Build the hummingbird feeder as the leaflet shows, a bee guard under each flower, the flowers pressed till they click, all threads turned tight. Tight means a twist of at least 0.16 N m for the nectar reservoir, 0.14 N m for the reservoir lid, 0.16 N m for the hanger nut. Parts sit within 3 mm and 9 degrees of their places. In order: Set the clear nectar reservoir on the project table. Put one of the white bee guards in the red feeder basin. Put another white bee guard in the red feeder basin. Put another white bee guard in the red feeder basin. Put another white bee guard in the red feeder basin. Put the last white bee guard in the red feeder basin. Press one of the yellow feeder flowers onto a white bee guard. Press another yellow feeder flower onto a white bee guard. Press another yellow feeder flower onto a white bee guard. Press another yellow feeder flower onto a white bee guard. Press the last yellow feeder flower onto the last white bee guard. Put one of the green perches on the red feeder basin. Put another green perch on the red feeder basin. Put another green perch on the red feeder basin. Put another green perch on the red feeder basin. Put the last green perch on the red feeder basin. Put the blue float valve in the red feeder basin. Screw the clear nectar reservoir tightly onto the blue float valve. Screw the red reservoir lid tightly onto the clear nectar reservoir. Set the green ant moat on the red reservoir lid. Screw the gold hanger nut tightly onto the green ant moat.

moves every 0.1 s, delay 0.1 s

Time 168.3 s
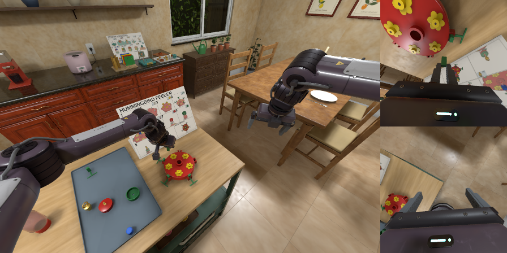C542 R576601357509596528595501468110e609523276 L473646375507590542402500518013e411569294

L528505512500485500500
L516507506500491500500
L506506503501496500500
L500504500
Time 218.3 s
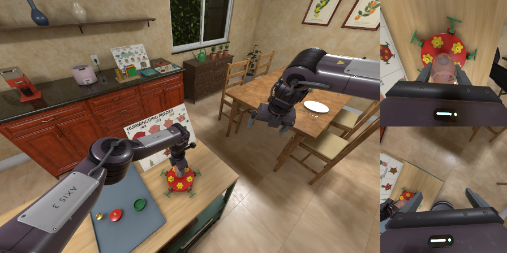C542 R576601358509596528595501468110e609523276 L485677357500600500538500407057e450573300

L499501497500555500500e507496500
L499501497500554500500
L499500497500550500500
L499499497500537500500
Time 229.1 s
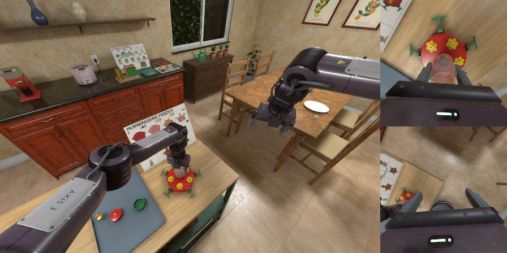C542 R576601357509596528595501468110e609523276 L485677357500600500597500477057e449578298

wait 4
L499498496
hold
hold
L499499497500509500500
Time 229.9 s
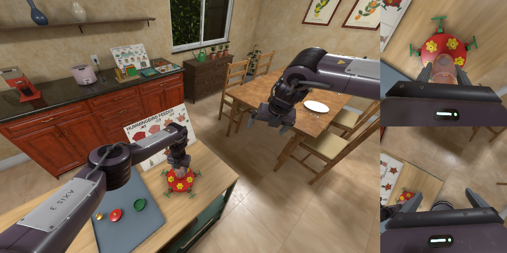C542 R576601357509596528595501468110e609523276 L486677357500600500597500476057e449578298

L499500497500521500500
L499500497500536500500
L499501497500548500500
L499501497500553500500
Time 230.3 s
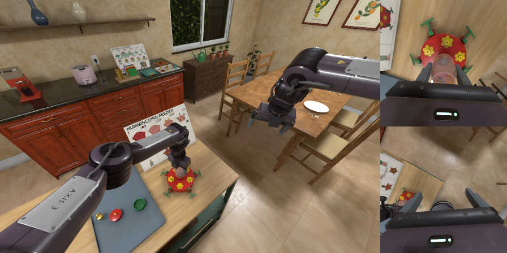C542 R576601357509596528595501468110e609523276 L486677357500600500579500439057e450577299

L499501497500555500500
L499501497500555500500
L499501497500554500500
L498500497500549500500
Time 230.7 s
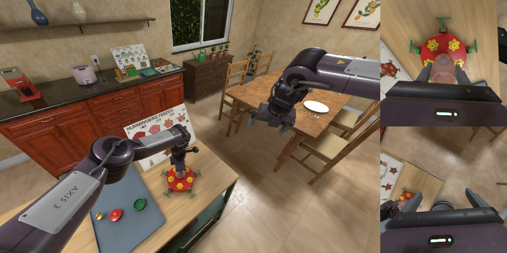C542 R576601358509596528595501468110e609523276 L486678357500600500508500400057e450573300

L498499497500542500500
L498499497500527500500
L499498498500512500511
hold
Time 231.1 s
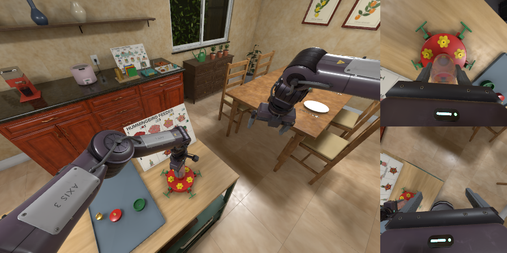C542 R576601357509596528595501468110e609523276 L486678356500600500457500410057e450568301

hold
hold
L498499498
hold
hold
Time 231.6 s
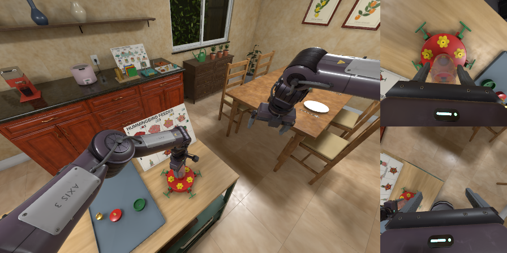C542 R576601357509596528595501468110e609523276 L486677356500600500456500410068e451568301

hold
hold
hold
L498499498
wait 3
L499499498500490500500
L499499498501478500500
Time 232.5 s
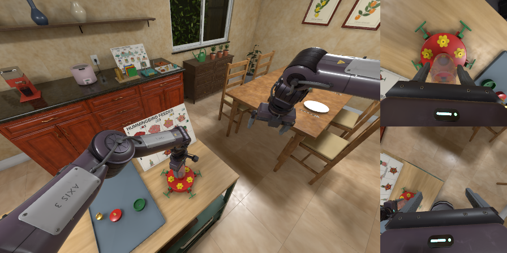C542 R576601357509596528595501468110e609523276 L485678357500600500458500409068e451568301

L499499498501463500500
L498499498500451500500
L498499498500445500500
L498499497500446500486
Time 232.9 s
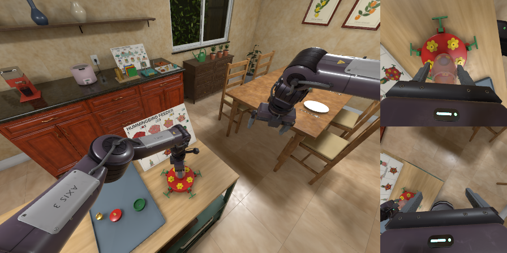C542 R576601357509596528595501468110e609523276 L486678357500600500519500402068e450572300

L498499497500458500500
L498499497500472500500
L499499497500486500500
hold
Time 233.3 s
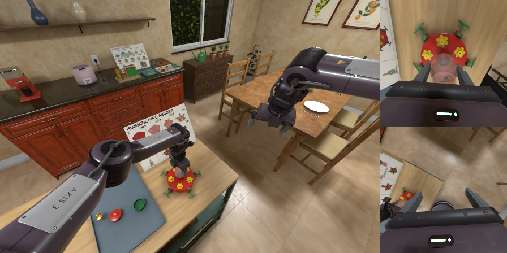C542 R576601357509596528595501468110e609523276 L485678357500600500569500427058e450575299

hold
L499498498500500500500
hold
hold
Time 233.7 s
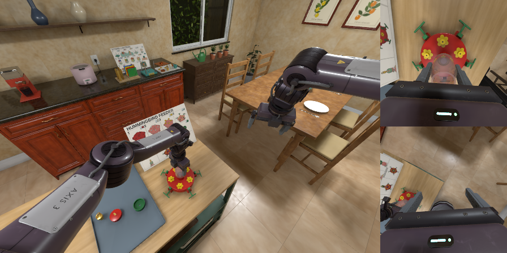C542 R576601357509596528595501468110e609523276 L486678357500600500570500428057e450575299

hold
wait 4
L499499497500503500500
L499500497500508500500
L499502496500516500500
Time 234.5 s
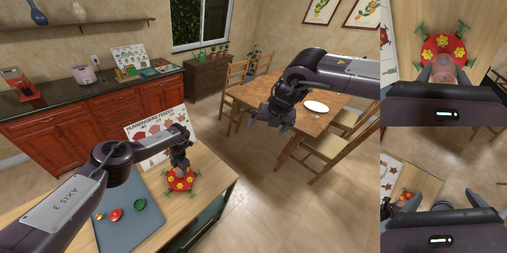C542 R576601357509596528595501468110e609523276 L486678357500600500567500426057e451575299

L499504496500522500500
L499505496500525500500
L499505496500524500500
L499505496500518500500
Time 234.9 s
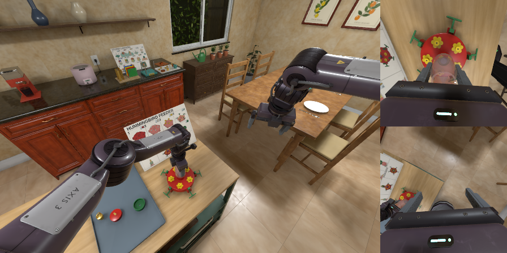C542 R576601358509596528595501468110e609523277 L486678357500600500540500408057e451574300

L499505496500511500500
L499505496500506500500
hold
hold
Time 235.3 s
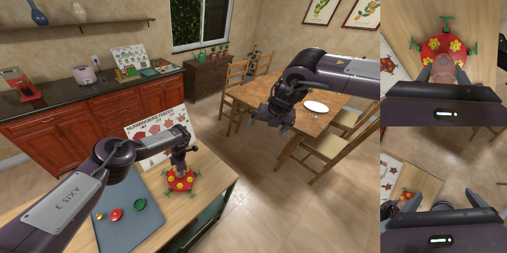C542 R576601358509596528595501468110e609523277 L486678357500600500527500404057e451573300

L499503496
L499501496
L499499496
L499498496500500500511
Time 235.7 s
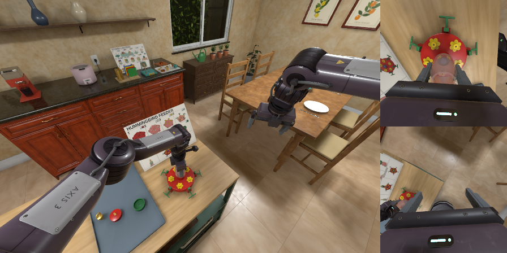C542 R576601358509596528595501468110e609523276 L486678357500600500527500404057e451573300

hold
hold
hold
L498498497
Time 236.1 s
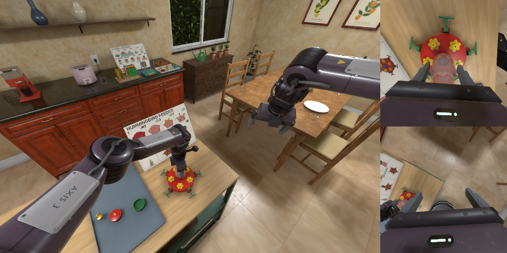C542 R576601357509596528595501468110e609523276 L486677356500600500527500404068e450572300

hold
hold
hold
hold
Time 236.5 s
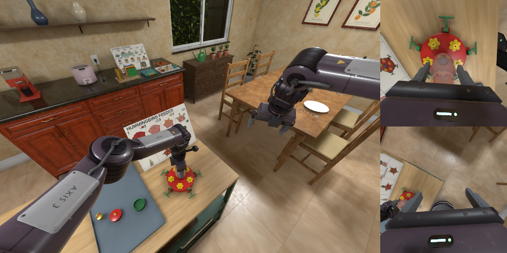C542 R576601357509596528595501468110e609523276 L486677356500600500527500404068e450572300

hold
hold
L498500498
hold
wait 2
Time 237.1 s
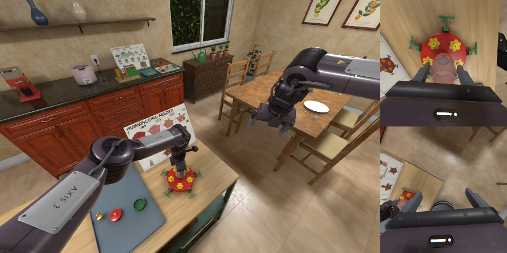C542 R576601357509596528595501468110e609523276 L486678356500600500527500404068e450573300

L499491497
L498481497
L496469497500499500500
L494462495500497499506
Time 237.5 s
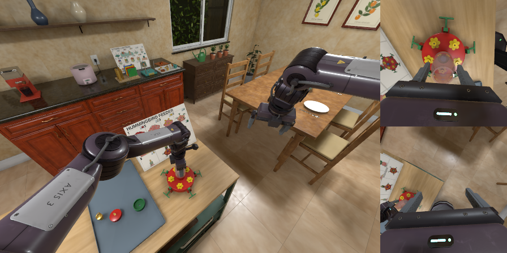C542 R576601357509596528595501468110e609523276 L485672356500600500527500404068e447570301

L485467489500489499500
L474479482499481500500
L462490476499471500500
L453497470500463500500
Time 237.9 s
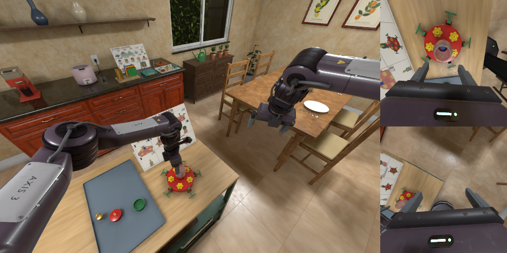C542 R576601357509596528595501468110e609523276 L477660351500600500547500412074e432562302

L448503467500459500500
L447507465499458500500
L447512465499457500500
L447517466500457500500
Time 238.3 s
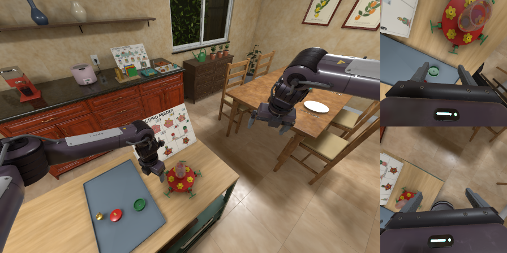C542 R576601357509596528595501468110e610523276 L455662337500600500590500457074e407564293

L447520466500457500500
L447521465500457500500
L447522466500458500500
L448522467500459500500
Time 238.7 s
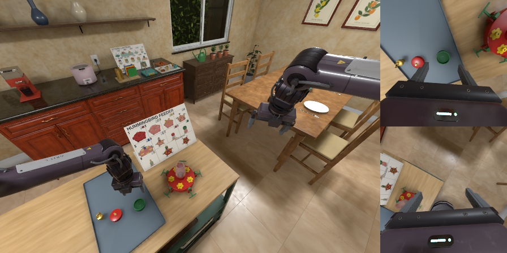C542 R576601358509596528595501468110e610523276 L431671322500600500597500522074e387569276

L453521470500462500500
L460521474500467500500
L472521481500477500500
L484519489500487500500
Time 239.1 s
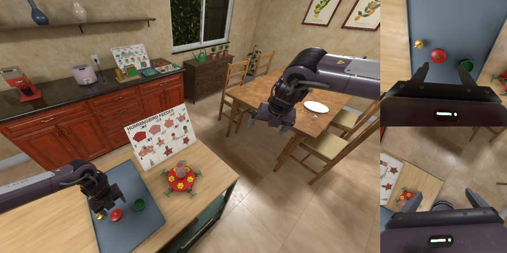C542 R576600358509596528595501468110e610523277 L412681310500600500571500570074e377571259

L494513495500494500500
L499508498
hold
L501500499
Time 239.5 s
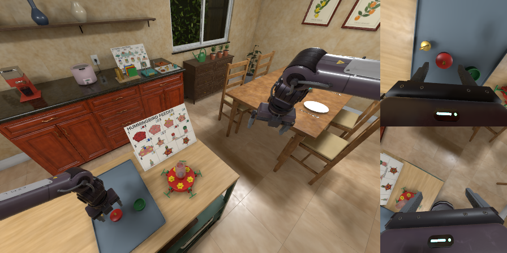C542 R576601358509596528595500468110e610523277 L409687308500600500565500576074e376573257

hold
hold
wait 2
L501500500
L502500501
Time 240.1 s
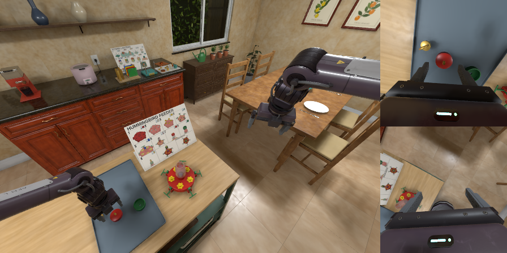C542 R576601358509596528595501468110e610523277 L409687309500600500566500575074e376573257

hold
L500499500
hold
hold
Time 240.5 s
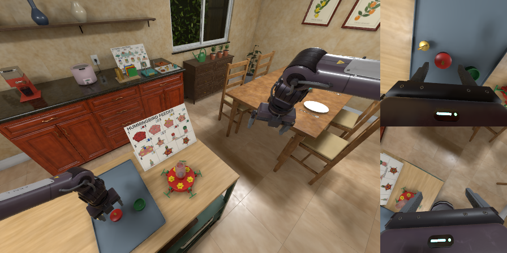C542 R576601358509596528595501468110e610523277 L409687309500600500566500575074e376573258

L500502499
L500506498
L500513498
L500518498
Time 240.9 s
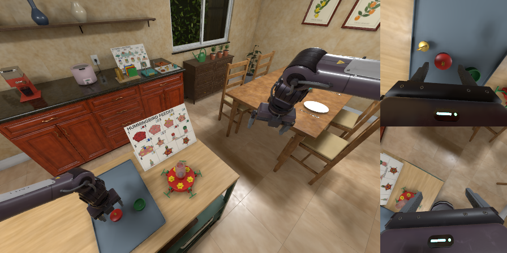C542 R576601358509596528595501468110e610523277 L409689309500600500566500575074e377574258

L500520498
L500519499500500500477
L501514499
L500508499
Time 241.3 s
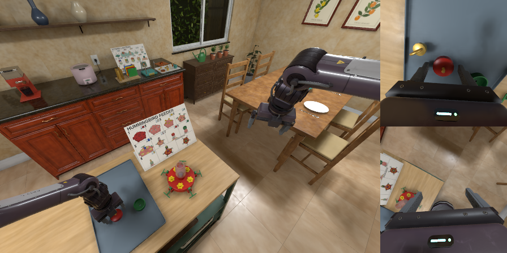C542 R576601358509596528595501468110e610523277 L409698309500600500566500575074e379578260

L500503499
hold
hold
hold
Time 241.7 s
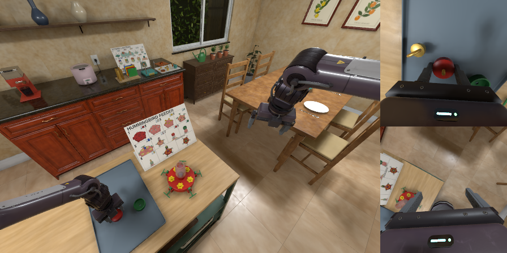C542 R576601358509596528595501468110e610523277 L409699309500600500566500575053e380579261

hold
L500499499500499500497
hold
L500499499500500500500
hold
L500497499
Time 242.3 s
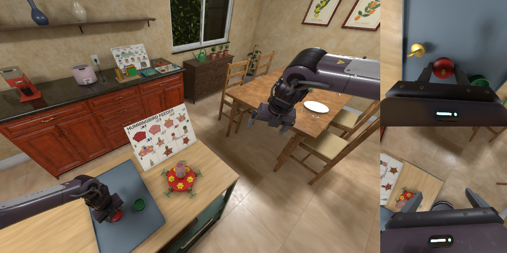C542 R576601358509596528595501468110e610523276 L409699309500600500565500576053e380579261

L500492499
L503483501500498500500e498492502
L509474504500493500500e498489504
L518468509500485500500
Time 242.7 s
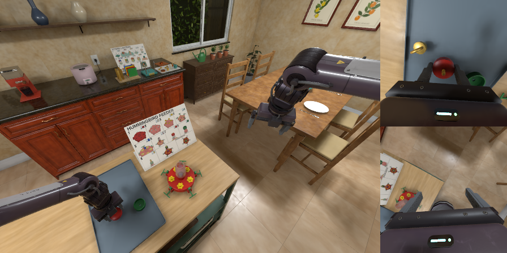C542 R576601358509596528595500468110e610523277 L410694309500600500563500578053e379577260

L529465517500475500500
L539465523499466500500
L546465528499460500500
L549465530500456501500
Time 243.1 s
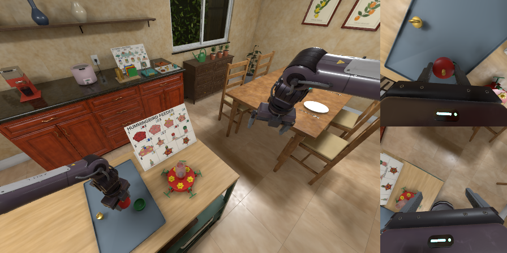C542 R576600358509596528595500468110e610523277 L424679318501600500525500597053e381575265

L550464530500455501500e530498538
L550465529500456500500e534486542
L550465529500455500500e539477543
L549469529500455500500e544472541
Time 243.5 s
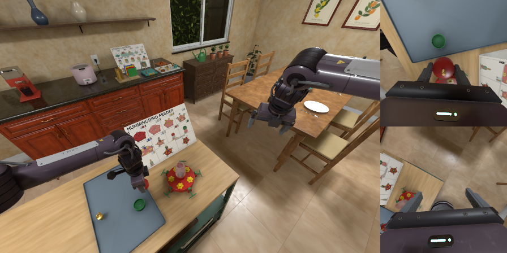C542 R576601358509596528595500468110e610523276 L446663332500600500459500591053e393574281

L549475529500456500500e549471537
L549484529500456500500e554475531
L549492529500455500500e560482525
L546497528501458500500e562488519
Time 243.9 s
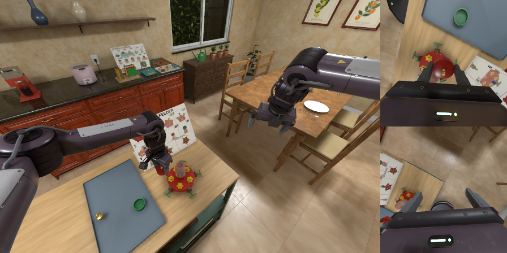C542 R576600357509596528595501468110e609523276 L468654345499600500411500545053e414561297

L540500525501463500500e558499511
L531503519501471499500
L519508511501481499500
L509509504501489500500
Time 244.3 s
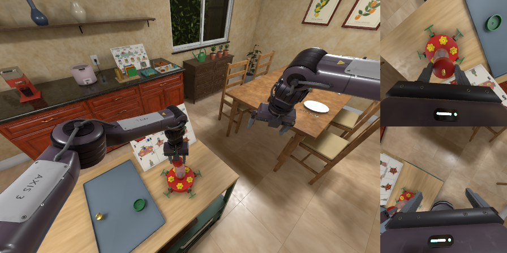C542 R576601357509596528595501468110e609523276 L484655356500600500400500495053e437561302

L502506500
L499503498
hold
hold
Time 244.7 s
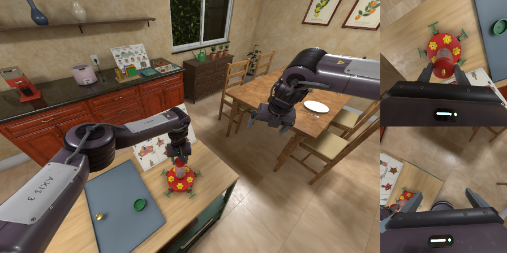C542 R576601357509596528595501468110e609523276 L486658357499600501401500489053e442563302

hold
hold
L498499498
L497499497
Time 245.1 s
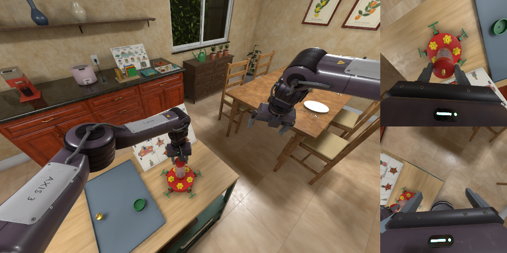C542 R576601357509596528595501468110e609523276 L486658357499600501401499489053e442563302

hold
hold
hold
hold
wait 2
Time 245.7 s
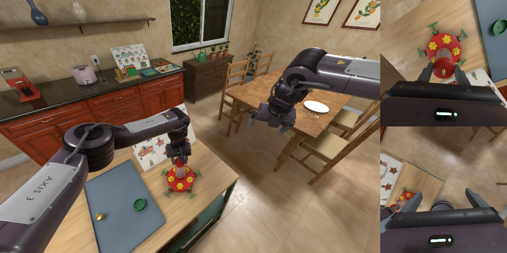C542 R576601357509596528595501468110e609523276 L486658356499600501401499489053e441563302

L498501498
L498503498499499499500
L498507498
L498509498
L498510497
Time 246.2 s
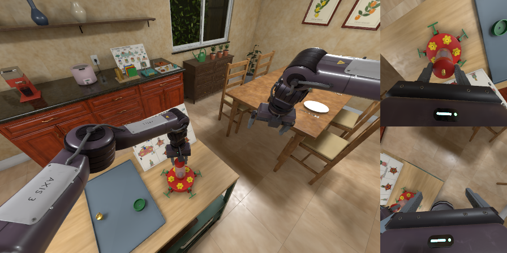C542 R576601357509596528595501468110e609523276 L486660357500600500401500488053e442565302

L498508498
L499505498
hold
L498500498
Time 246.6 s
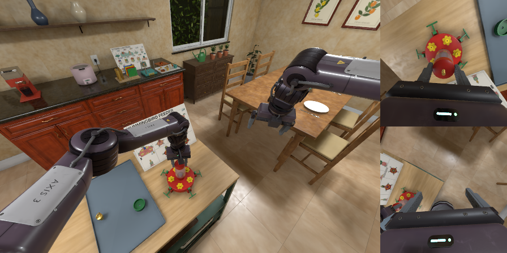C542 R576601357509596528595501468110e609523276 L486664356500600500401500488053e443567302

hold
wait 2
L499500497
L499501497
L499501498
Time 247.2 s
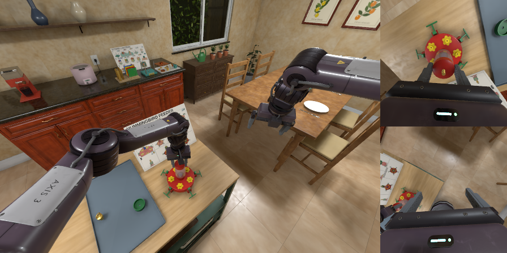C542 R576601357509596528595501468110e609523276 L486664356500600500401500488053e443567301

L498502498500503500500
L498502498500515500500
L498502498500529500500
L498502498500542500500
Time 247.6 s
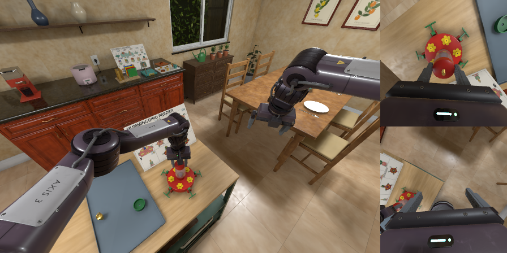C542 R576601358509596528595501468110e609523276 L486664357500600500400500498053e444567302

L498502498500551500500e508489501
L498502499500555500500
L498502499500556500500
L498502498500556500500
